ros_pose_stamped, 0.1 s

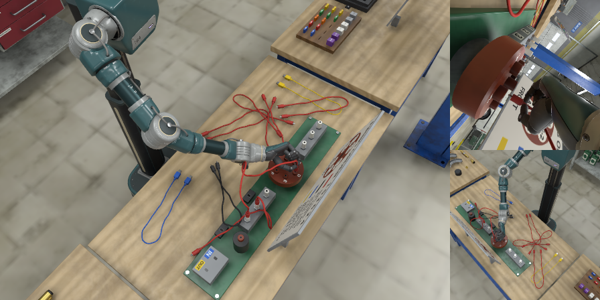R 728 -9 937, 98 -14 -17, 13 99 -5, 0, tips 18 36 106, 19 53 108, 7 45 63, -10 43 56, -22 42 51. Base. Camera 889 -722 2181, -30 44 -85, 87 49 -5
pose: {position: {x: 0.7281, y: -0.0089, z: 0.9369}, orientation: {x: 0.036, y: 0.763, z: -0.061, w: 0.642}}
gripper: {position: 0.0000}
thumb: {thumb_x: 0.0179, thumb_y: 0.0359, thumb_z: 0.1062}
index: {index_x: 0.0189, index_y: 0.0526, index_z: 0.1082}
middle: {middle_x: 0.0068, middle_y: 0.0447, middle_z: 0.0631}
ring: {ring_x: -0.0100, ring_y: 0.0435, ring_z: 0.0557}
little: {little_x: -0.0218, little_y: 0.0418, little_z: 0.0507}
base: {forward: 0.0000, left: 0.0000, turn_left: 0.000}

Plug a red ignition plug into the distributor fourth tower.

pose: {position: {x: 0.7277, y: -0.0086, z: 0.9338}, orientation: {x: 0.036, y: 0.763, z: -0.061, w: 0.642}}
gripper: {position: 0.0003}
thumb: {thumb_x: 0.0196, thumb_y: 0.0536, thumb_z: 0.0952}
index: {index_x: 0.0230, index_y: 0.0357, index_z: 0.0956}
middle: {middle_x: 0.0068, middle_y: 0.0443, middle_z: 0.0631}
ring: {ring_x: -0.0103, ring_y: 0.0429, ring_z: 0.0559}
little: {little_x: -0.0214, little_y: 0.0415, little_z: 0.0511}
